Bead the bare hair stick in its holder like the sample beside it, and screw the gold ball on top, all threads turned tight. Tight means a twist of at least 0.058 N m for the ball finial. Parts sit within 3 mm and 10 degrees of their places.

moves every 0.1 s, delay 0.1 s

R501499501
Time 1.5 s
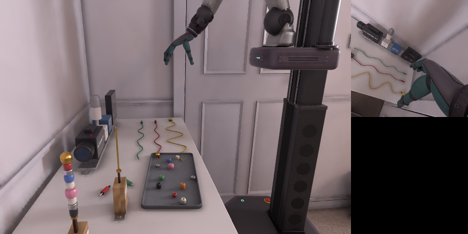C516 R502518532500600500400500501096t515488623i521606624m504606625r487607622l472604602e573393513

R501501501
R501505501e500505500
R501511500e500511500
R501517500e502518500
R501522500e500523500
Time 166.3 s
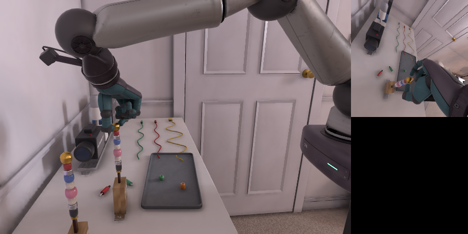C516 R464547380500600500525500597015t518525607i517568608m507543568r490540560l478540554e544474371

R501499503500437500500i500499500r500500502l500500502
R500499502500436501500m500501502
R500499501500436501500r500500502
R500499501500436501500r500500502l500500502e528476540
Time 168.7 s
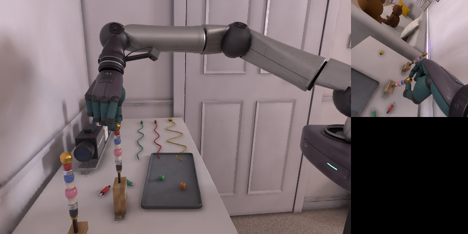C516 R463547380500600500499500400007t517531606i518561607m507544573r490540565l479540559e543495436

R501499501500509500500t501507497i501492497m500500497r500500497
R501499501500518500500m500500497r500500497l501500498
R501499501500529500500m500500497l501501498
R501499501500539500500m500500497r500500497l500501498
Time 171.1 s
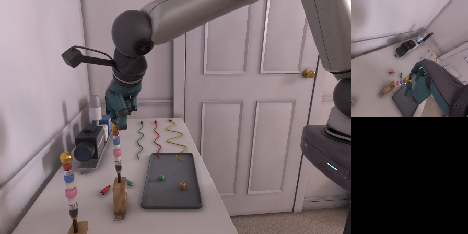C516 R464547380500600500457499590005t515532606i518560608m507545563r490543556l478542551e558460376

Rt504506497
Rt503504498i501495497
Rt500501500i500499500
Rt500498500i500502500
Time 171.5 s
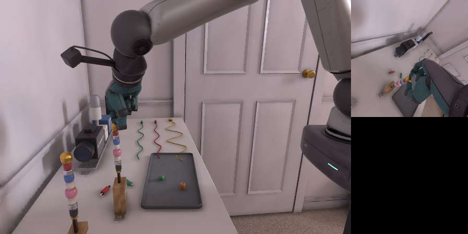C516 R464547380500600500458499591005t515532606i518560608m507545563r490543556l478542551e558460376

Rt500496500i500504500
Rt500493500i499508500m500500501r500499501l500500501
Rt501492501i499508500m500499505r500498504l500498503
Rt501496500i499505500m500498507r500499503l501497504
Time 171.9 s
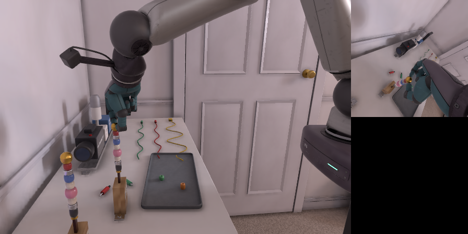C516 R464547380500600500457500591013t515527606i518566608m507545563r490543556l478542551e558460376

Rt502499500i500501500m500498508r500498506l500499504
R501497501t501497500i500504500m500500506r500499504l500500502
R501491501m500501504r500500504l500500502
R503482501t500497500r500500503
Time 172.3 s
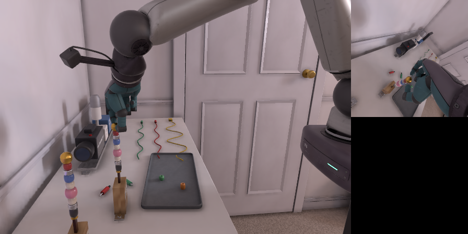C516 R464547380500600500457500590020t517522607i517572608m507543573r490541563l478540556e558460376

R506471502500497500500l500500502
R510464502500494500500m500500501r500500502
R513465502500489500500r500500502l500500502
R514471502500485500500l501500501
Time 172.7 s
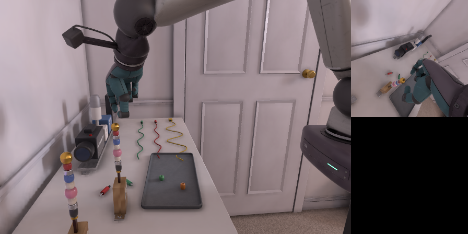C516 R466537380500600501454499589022t517521607i517573608m507544574r490541565l478540558e562457377

R514478502500482500500r500499501
R513482502500480500500l501499501
R513485502500480500500
R513486502500481500500
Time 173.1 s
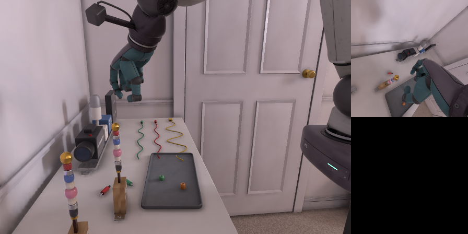C516 R470530380500600501436499577022t517521607i517573608m507544574r490540566l479540559e571451381

R514487502499481500500
R514488502499481500500
R515489503500481500500
R514490502500481500500
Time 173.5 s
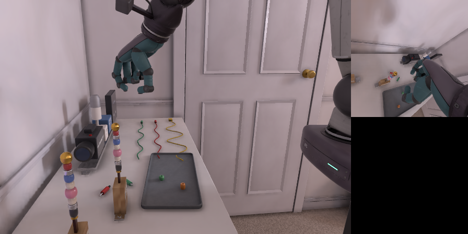C516 R475526381500600500420500560022t517521607i517573608m507544574r490540566l479539559e580446386

R515490502500481500500
R515491502500481500500
R516491502500481500500
R516491502500480500500
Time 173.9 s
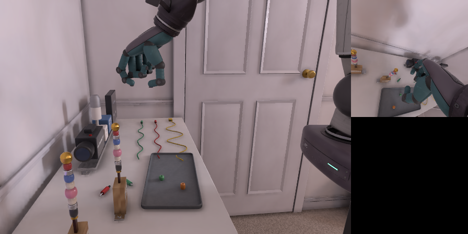C516 R480522381500600501407500537022t517521607i517573608m507544574r490540566l479539559e590443390

R517491502500480500500
R518492503499481500500
R519492503499481500500
R520493502500481500500
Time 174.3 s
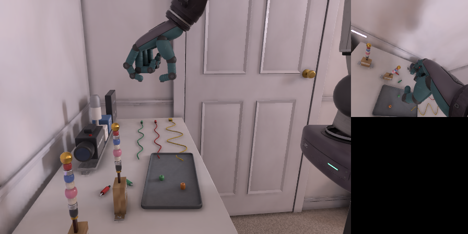C516 R485520382500600500402500518022t517521607i517573608m507544574r490540566l479539559e596442391

R521493502500483500500
R520494502500485500500
R516495502500489500500
R512496502500493500500
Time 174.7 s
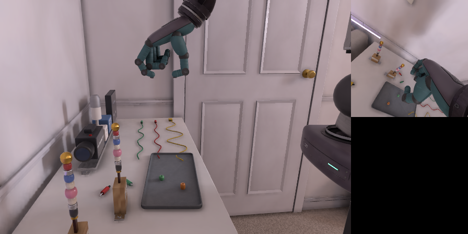C516 R492518382500600500400500498022t517521607i517573608m507544574r490540566l479539559e603441392

R507498501500496500500
hold
hold
hold
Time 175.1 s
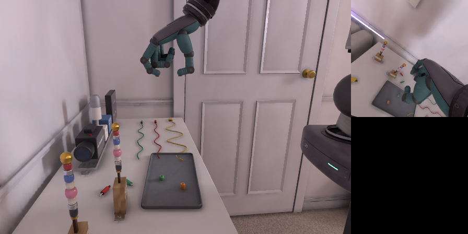C516 R494517382500600500400500493022t517521607i517573608m507544574r490540566l479539559e606441391

hold
hold
hold
hold
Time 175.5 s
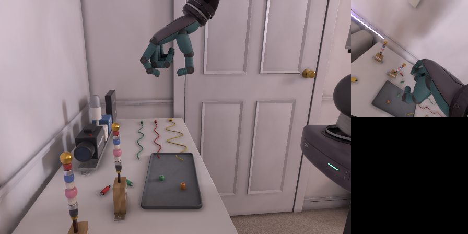C516 R494517382500600500400500493022t517521607i517573608m507544574r490540566l479539559e606441391

hold
hold
hold
hold
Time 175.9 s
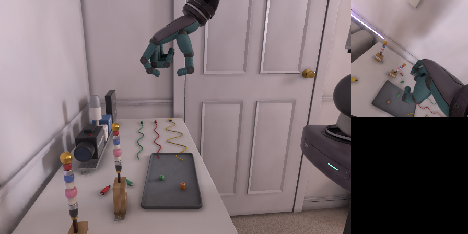C516 R494517382500600500400500493022t517521607i517573608m507544574r490540566l479539559e606441391

done
